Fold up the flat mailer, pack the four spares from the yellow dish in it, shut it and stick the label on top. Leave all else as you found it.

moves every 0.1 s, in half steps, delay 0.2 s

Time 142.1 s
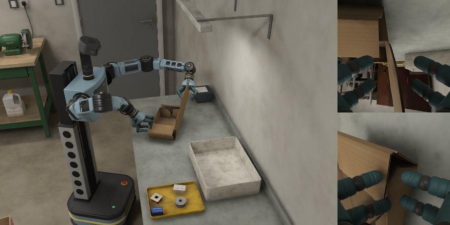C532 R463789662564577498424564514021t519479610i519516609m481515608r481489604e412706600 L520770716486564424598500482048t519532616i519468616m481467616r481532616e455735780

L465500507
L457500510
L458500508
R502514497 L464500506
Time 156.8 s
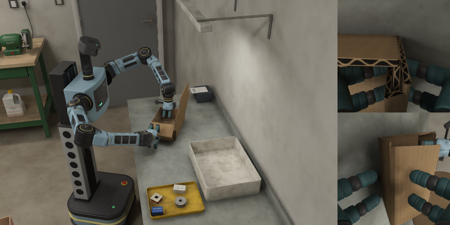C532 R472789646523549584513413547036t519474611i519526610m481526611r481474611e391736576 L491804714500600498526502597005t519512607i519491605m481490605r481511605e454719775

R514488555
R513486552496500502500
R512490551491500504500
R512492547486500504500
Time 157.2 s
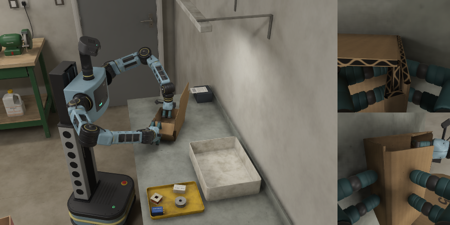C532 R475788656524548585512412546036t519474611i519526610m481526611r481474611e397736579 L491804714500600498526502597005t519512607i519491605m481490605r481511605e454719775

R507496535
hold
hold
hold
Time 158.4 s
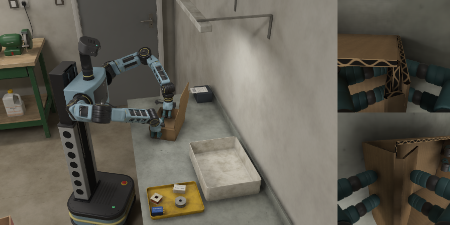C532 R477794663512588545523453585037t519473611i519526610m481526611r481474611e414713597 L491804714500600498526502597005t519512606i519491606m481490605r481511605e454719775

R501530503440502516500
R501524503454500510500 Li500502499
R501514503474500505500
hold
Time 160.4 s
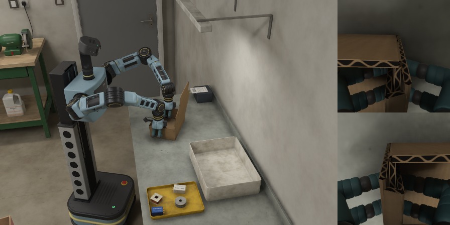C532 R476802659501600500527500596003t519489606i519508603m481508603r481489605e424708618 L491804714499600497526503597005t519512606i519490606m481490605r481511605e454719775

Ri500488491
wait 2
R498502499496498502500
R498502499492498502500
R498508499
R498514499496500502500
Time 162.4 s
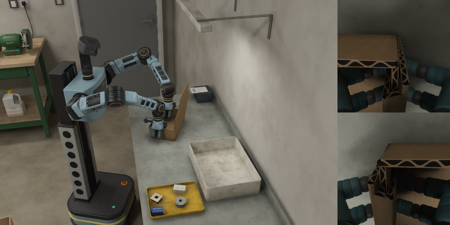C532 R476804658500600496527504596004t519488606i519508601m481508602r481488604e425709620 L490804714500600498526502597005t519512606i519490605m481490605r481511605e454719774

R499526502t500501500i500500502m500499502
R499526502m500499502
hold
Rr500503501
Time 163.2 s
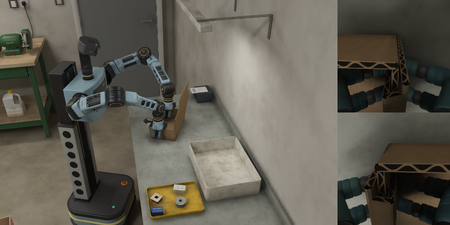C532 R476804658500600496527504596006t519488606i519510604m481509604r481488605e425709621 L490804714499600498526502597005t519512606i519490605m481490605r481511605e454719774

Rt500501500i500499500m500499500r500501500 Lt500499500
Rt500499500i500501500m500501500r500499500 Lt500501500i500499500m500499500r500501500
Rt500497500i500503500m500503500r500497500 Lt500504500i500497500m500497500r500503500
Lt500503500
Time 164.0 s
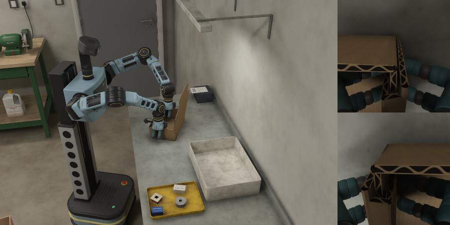C532 R476804659500600496527504596011t519485607i519512605m481512605r481485606e426709621 L490804714499600498526502597012t519515607i519487606m481487605r481514605e454719774

R499512497
R498504499 L499510502
R498498499t500500501i500502501m500503501r500500501 L499504502
R498492499t500499501i500504503m500504503r500499502 L499498502497500501500i500499500
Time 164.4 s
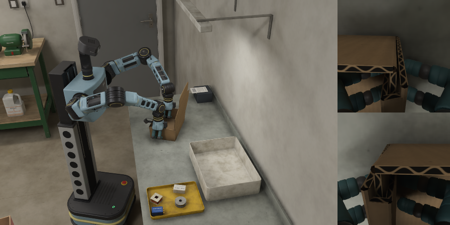C532 R476804659500600496527504596012t519484607i519513605m481512605r481484606e425709620 L490804714499600498526502597012t519515607i519487606m481486605r481514605e454719774

R498488499t500498502i500504504m500505504r500498503 L498492503t500501501i500497501m500498502r500502502
R498486499i500503503 L498490503t500502502i500496502m500497503r500503503
R497488501i500502502 L497490501m500497503
Li500498502
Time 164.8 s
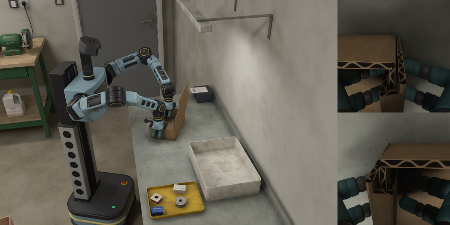C532 R476803658499600496527504596016t519483608i519516607m481516608r481483608e425708620 L491804714499600498526503597014t519516607i519485606m481486606r481515606e453718776

Ri500501501 Lm500498501r500501501
Li500499501
Lt500501501m500499501
hold
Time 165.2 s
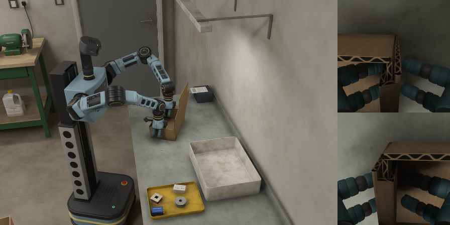C532 R476802658499600496527504596018t519483609i519517609m481517609r481483609e424707620 L490802714499600497526503597018t519517608i519483608m481483608r481517608e453718776

L497500501
hold
R495500497 L495500501
L495500501
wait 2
L497500501
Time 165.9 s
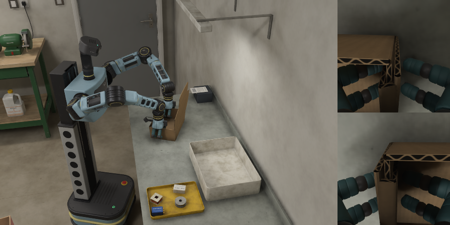C532 R476802658499600496527504596018t519483609i519517609m481517609r481483609e424707619 L490803714499600497526503597019t519518609i519483609m481482609r481517609e453718776

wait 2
R498508499t500492501i500508500m500508501r500492501 L497504501t500507500i500492501m500493500r500508501
R498512499 L497506501
L498504499
R498494499 L498492499m500497500
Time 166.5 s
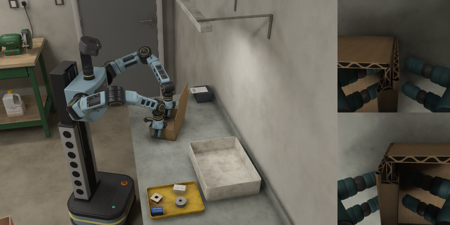C532 R476803658499600496527504596029t519477609i519522609m481522609r481478609e424708620 L490803715499600497526503597029t519523609i519478609m481478609r481522609e453718776

R498462499 L498462499i500499500
R496430500 L497430501501500498500
R496406500504500498500 L497406501504500498500
R499400495508500498500 L502400501506502497500
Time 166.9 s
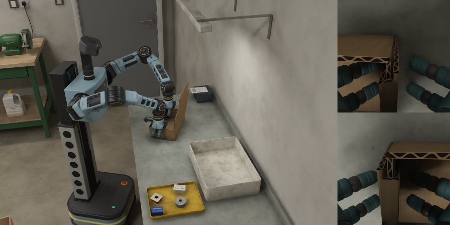C532 R476800658499600496527504596034t519475609i519525609m481525609r481475609e424707619 L490800715499600497526503597034t519525609i519475609m481475609r481525609e453718777

R519420476 L530420504
R535450456 L557448510
R533478459 L557476510
R521492475 L534492509502500501500
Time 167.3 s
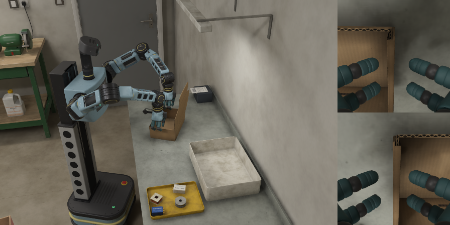C532 R478784655500600500527500596034t519475609i519525609m481525609r481475609e419702615 L494784715500600500527500596034t519525609i519475609m481475609r481525609e451712777

L510498503
hold
hold
hold
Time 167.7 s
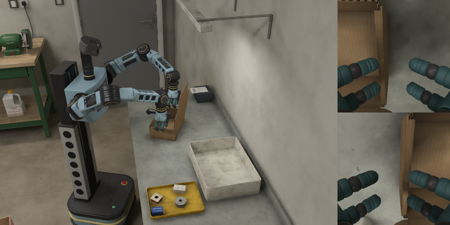C532 R481784652500600500527500596034t519475609i519525609m481525609r481475609e419703614 L499783716500600500527500596034t519525609i519475609m481475609r481525609e451713775

hold
hold
L498500499
L498498499
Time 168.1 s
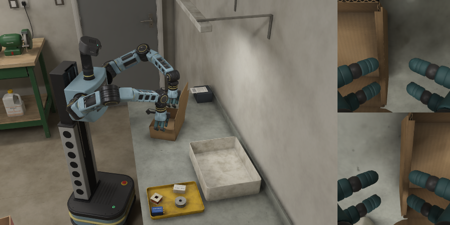C532 R481784652500600500527500596034t519475609i519525609m481525609r481475609e419703614 L499783716500600500527500596034t519525609i519475609m481475609r481525609e451713775

R498500499
hold
L498500499
hold
R497498501
R497502501 L499504502
R497512498 L500512507
R496522495e509520493 L502520508
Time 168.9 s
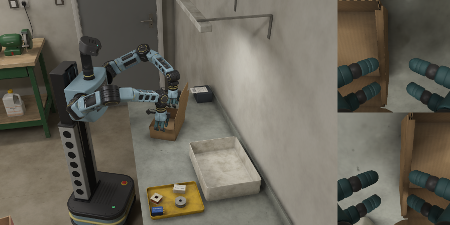C532 R481784652500600500527500596034t519475609i519525609m481525609r481475609e419703614 L499784716500600500527500596034t519525609i519475609m481475609r481525609e451713775

R498528496e511526490 L502528508
R497528498e512528488 L501528503
R497528498e512526491 L499530502
R498530496i500501502e509522493 L500532504
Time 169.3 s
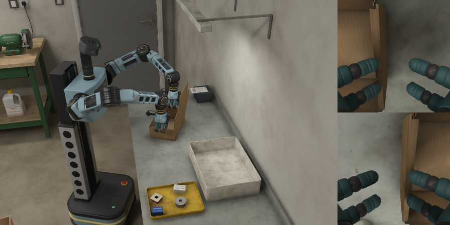C532 R481786652500600500527500596033t519475609i519524609m481524609r481475609e420705613 L499786717500600500527500596033t519525609i519476608m481476608r481525609e452714775

R498530496e506518497 L501530505i500498503m500498503
R497522494i500503504m500503503 L502522508i500497504m500497504
R499510495i500504505m500503504 L502510508i500496505m500496505
R497502494m500504504 L502504508i500495506
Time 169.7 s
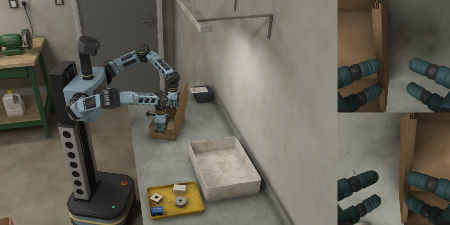C532 R481787652501600501527498596032t519475609i519523606m481523607r481475609e421707612 L499787716500600498526501596031t519525609i519478606m481478606r481525609e452715775

Ri500504505m500504505 L503504506m500496506
Ri500504505 Li500496505m500496505
L501508503
hold
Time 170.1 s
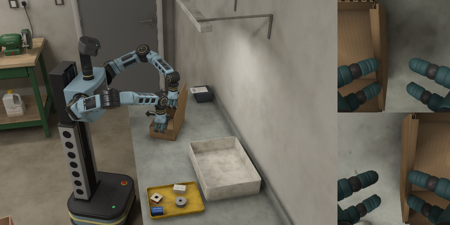C532 R480786652501600501527499596034t519475609i519525609m481525610r481475609e420707611 L499786717500600499527501596034t519525609i519475609m481475609r481525609e452715775

hold
R501500510t500505500i500497501m500497500r500505500 L501494503
R505494519i500496500 L499478506503504499500
R507496527t500505499i500496499m500497499 L492458514503516499500
R504502528t500505500i500494499m500494499r500505500 L480442523501534498500i500500499m500501499
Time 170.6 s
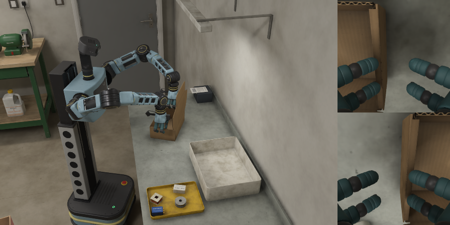C532 R481786652500600501527499596030t519477610i519523610m481524610r481477609e421707612 L499786717500600499527501596035t519525609i519474611m481474611r481525609e452714776

R498520522t500505500i500494499m500494499r500505500 L465448524501554498500i500502497m500502497e479478532
R496534511t500505500i500495500m500495500r500505500 L456466520500572500500
R498540503t500505500i500495500m500495500r500505500 L454482515502582501500i500502498m500501498
R499534497t500505500i500495500m500495500r500505500 L452490511502586501500m500501499
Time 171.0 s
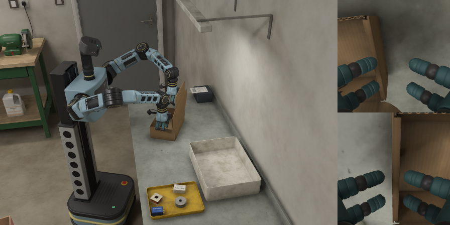C532 R482788657500600500527500596018t519484609i519517609m481518609r481483609e423708615 L496778721501600500546500589035t519525609i519474611m481474611r481525609e448711781

R499522497t500505500i500495500m500495500r500505500 L452492511502586501500
Rt500500499i500495500m500495500r500505500 L447492511500584500500
Rt500499500i500501500m500495500r500505500 L448492513500584500500
Rt500501499i500499499m500499499r500501499 L449494512500586500500e485504529
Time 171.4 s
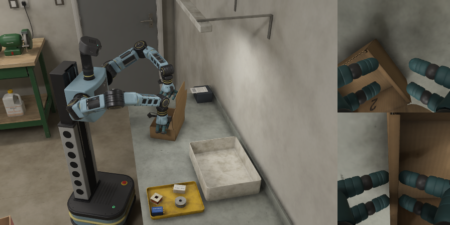C532 R482793656500600500527500596007t519489609i519512609m481513609r481488609e424710615 L488776723501600500583499556034t519525609i519475609m481475609r481525609e445711787

R500500488500498500500t500504498i500496497m500496497r500504496 L450494510499586502500
R503500476500494500500t500506497i500492495m500493494r500507494 L453494509502582501500
R509500450500488500500i500492495r500508494 L464494506502558501500
R513498426500482500500m500493495r500507495e490528454
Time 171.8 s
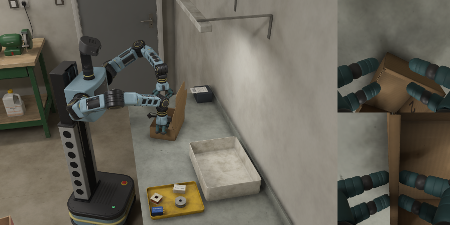C532 R482793656500600500527500596007t519489608i519512609m481512609r481489609e424710615 L481775725501600500599499515034t519525609i519475609m481475609r481525609e443712791

R518498402500476500500e484534444
R522498388500474500500
R523500381500472500500 L498500499
R522500383498472499500e483536455
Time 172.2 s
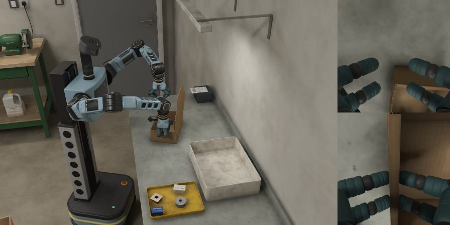C532 R485793643500600500516500599005t519490608i519511608m481511608r481490608e421714606 L477774726501600500599499490034t519525609i519475609m481475609r481525609e442713794

R521500389498472499500e486538461
R520500396498474499500
R516498414498478499500
R513498435498482499500
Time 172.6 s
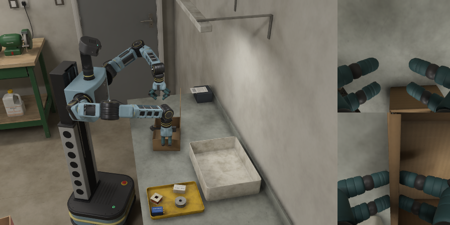C532 R489793624500600500499500600005t519490608i519511608m481511608r481490608e418720599 L477774726500600500599500490034t519525609i519475609m481475609r481525609e442713794

R506498462
hold
hold
hold
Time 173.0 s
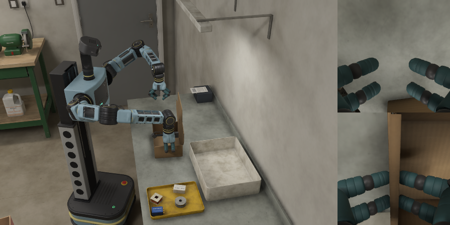C532 R491793614500600500490500600005t519490608i519511608m481511608r481490608e418722598 L477774726500600500600500490034t519525609i519475609m481475609r481525609e442713794

hold
hold
hold
R496496502t500505497i500493495r500506497 L497498501
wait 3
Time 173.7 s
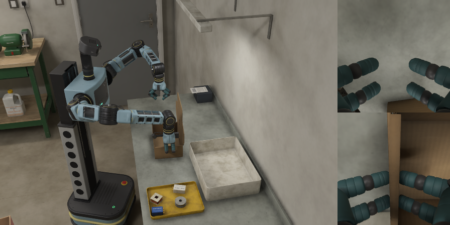C532 R491793613500600500490500599004t519491608i519511608m481511608r481490609e418721598 L477774726500600500600500490034t519525609i519475609m481475609r481525609e442713794

hold
Rt500503500i500494498m500495499r500504499
Rt500493512i500505512m500507513r500493513
Rt500473522i500529523m500530523r500470523
Rt500451520i500546521m500546520r500452520
Rt500455510i500544512m500544511r500454510 L497500501
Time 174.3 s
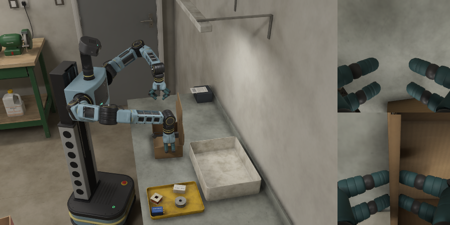C532 R491793613500600500490500599007t519489612i519512611m481512612r481489612e417721598 L477774726500600500600500490034t519525609i519475609m481475609r481525609e442713794

Ri500528502r500471501
Ri500514499
Rt500495499i500509498m500508498r500493498 L497498501
hold
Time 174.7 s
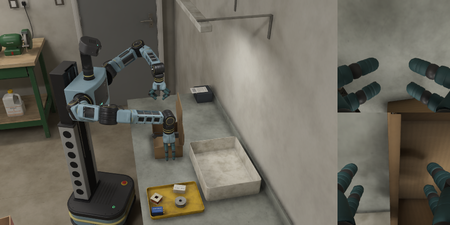C532 R491793613500600500490500599105t519438632i519559633m481560632r481439632e417721598 L477774726500600500600500490034t519525609i519475609m481475609r481525609e442713794

Rm500503499r500497500 Lt500502503i500498503m500498503r500502503
Lt500511512i500490512m500490512r500511512
Lt500524519i500475520m500475520r500525520
Lt500531518i500466518m500466518r500534518
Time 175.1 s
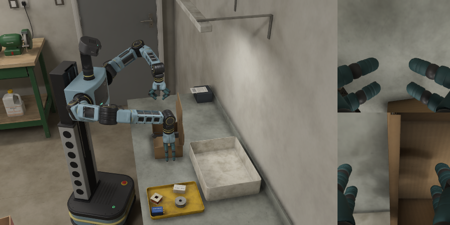C532 R491793613500600500490500599112t519434631i519566631m481566631r481434631e417721598 L477774726500600500600500490036t519526612i519474611m481474611r481526611e442713794

Lt500528509i500471510m500471510r500529510
hold
Lt500508500i500491500m500491500r500509500
hold
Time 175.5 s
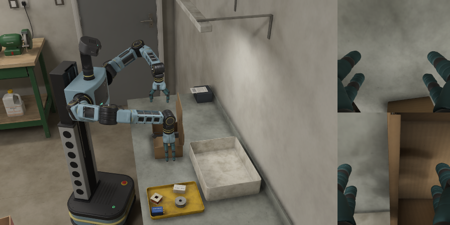C532 R491793613500600500490500599112t519434631i519566631m481566631r481434631e417721598 L477774726500600500600500490106t519562631i519440631m481440631r481560631e442713794

Lt500501500
R497494501 L497494501
R497482501e503486502 L497482501e501482498
R497464501e503466502 L497464501e501462498
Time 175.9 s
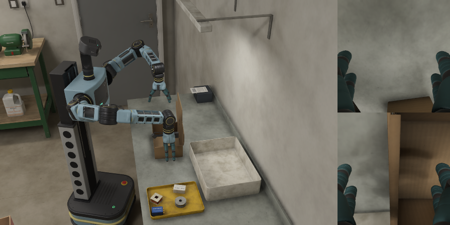C532 R491793613500600500490500599112t519434631i519566631m481566631r481434631e417721598 L477774726500600500600500490112t519566631i519434631m481434631r481566631e442713794

R497446501e502450504 L497446501e501446498
R497436501e502444504 L497436501e501442498
R497434501e502444504 L498434499e501442498
R500440500e502446504 L498440499e501444498
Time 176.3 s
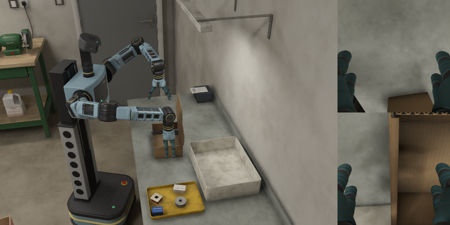C532 R491787613500600500490500599112t519434631i519566631m481566631r481434631e417717598 L476768726500600500600500490112t519566631i519434631m481434631r481567631e442708794

R498456499e505452503 L498456499e504450498
L497476501e503468499
R497490501
hold
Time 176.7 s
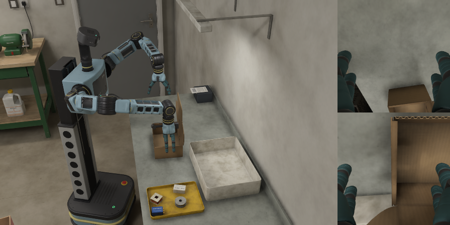C532 R491777613500600500490500599112t519434631i519566631m481566631r481434631e417707598 L477759726500600500600500490112t519566631i519434631m481434631r481567631e442698794

hold
hold
hold
R485466477494482506500
R475438453488460512500
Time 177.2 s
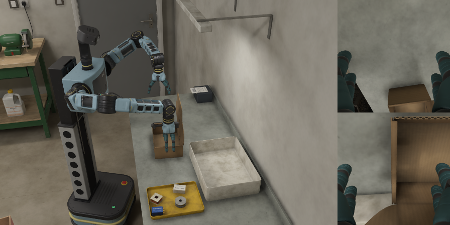C532 R491777613500600500490500599112t519434631i519566631m481566631r481434631e418705598 L477758726500600500600500490112t519566631i519434631m481434631r481567631e442696794

R460430418479434520500
R449444398473416526500
R441460384467406532500
R438466380466402534500e464492470
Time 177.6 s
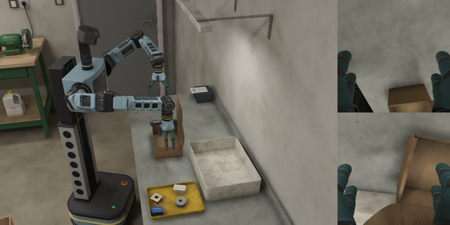C532 R486768602493599489460507591112t519434631i519566631m481566631r481434631e415702596 L476758726500600500600500490112t519566631i519434631m481434631r481567631e442696794

R437466379466400534500e455492462
R437466379466400534500e442500452
R435466378466400534500e431502448
R438468385467406532500e425512446
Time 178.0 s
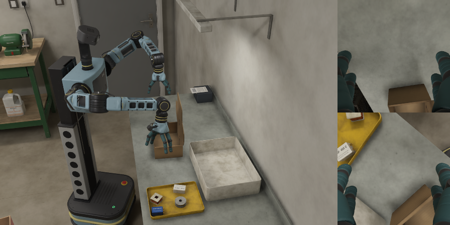C532 R477763584488594468420510559112t519434631i519566631m481566631r481434631e409700591 L477758726500600500600500490112t519566631i519434631m481434631r481567631e442697794

R455478418477432524500e446514461
hold
R491494488492488505500
L501500503
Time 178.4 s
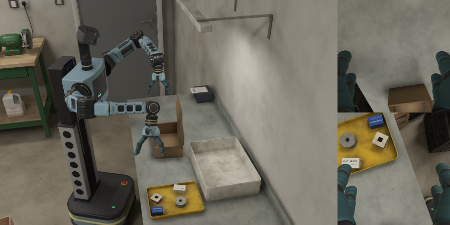C532 R468758566495586449401500511112t519434631i519566631m481566631r481434631e396702582 L476758725500600500600500490112t519566631i519434631m481434631r481567631e442697794

hold
hold
B501497501
R497500501 B502489506
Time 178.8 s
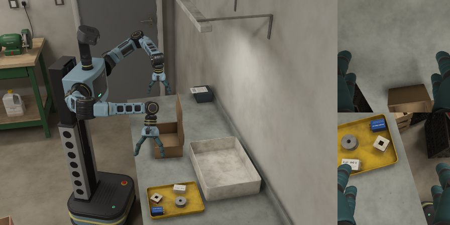C532 R468758566494585447401500510112t519434631i519566631m481566631r481434631e396702582 L477758726500600500600500490112t519566631i519434631m481434631r481567631e442697794

B505476512
L499498495500500500500 B507463518
B510453523
B511445527
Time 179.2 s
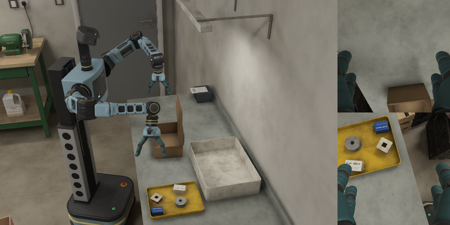C532 R472757562496584447400500507112t519434631i519566631m481566631r481434631e399702574 L476758722500600500600500493112t519566631i519434631m481434631r481567631e439696787

B513440530
B513438531
B514439531
B513442529
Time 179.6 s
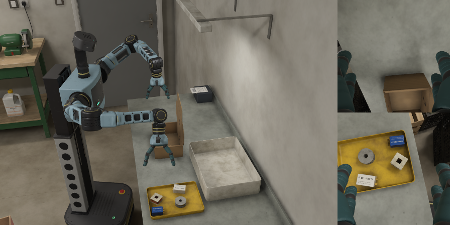C532 R482758547500585447400500500112t519434631i519566631m481566631r481434631e407702559 L474758707500600500600500500112t519566631i519434631m481434631r481567631e434697774

B511448526
L498500503 B509457521
R494494506500500500500 B506468516
R495494509 B504481510
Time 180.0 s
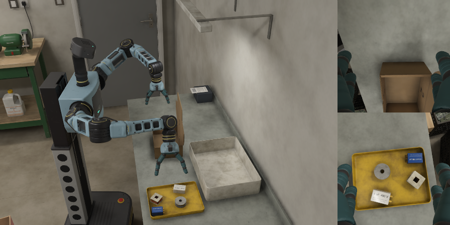C532 R496758532504585448400500491112t519434631i519566631m481566631r481434631e422702535 L474758690500600501600500509112t519566631i519434631m481434631r481567631e427697752

hold
hold
hold
R498498499
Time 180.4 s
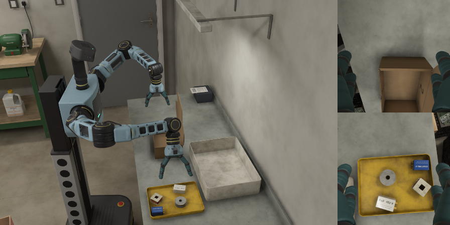C532 R499758530505585448401500490112t519434631i519566631m481566631r481434631e425702531 L474758688500600500599500511112t519566631i519434631m481434631r481567631e426697748

hold
hold
hold
hold
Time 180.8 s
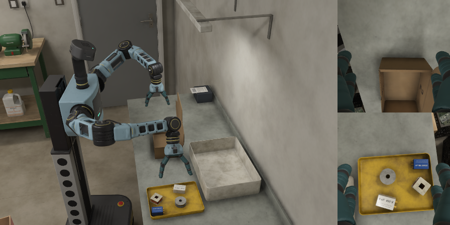C532 R499758530505585448401500490112t519434631i519566631m481566631r481434631e425702531 L474758688500600500599500511112t519566631i519434631m481434631r481567631e426697748

R475522515520528493500t500502500i500497500m500497500r500502500
R454548526539556488500t500512500i500488500m500488500r500512500
R436570534556578484500t500512500i500488500m500488500
R430576536561584483500t500511500i500489500m500489500r500510500
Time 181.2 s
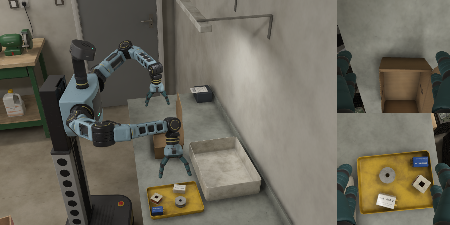C532 R497760532503587452400502497112t519436631i519564631m481564631r481435632e424702531 L474758689500600500599500511112t519566631i519434631m481434631r481567631e426697748

R428578536564586482500t500511500i500489500m500489500r500510499
R430574536561582483500t500512500i500489500m500489500r500510500
R450550526544560489500t500511500i500489500m500489500r500510500
R470526515525534494500t500511500i500489500m500489500r500511500
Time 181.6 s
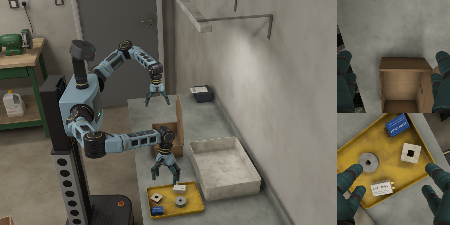C532 R486773538498599484411505544082t519452631i519550631m481550631r481450632e416709523 L474758688500600500599500511112t519566631i519434631m481434631r481567631e426697748

R489508507510512499500t500506500i500489500m500489500r500511500
Rt500505500i500496500m500496500r500510500
Rt500504500i500495500m500495500r500504500
Rt500501500i500499500m500499500
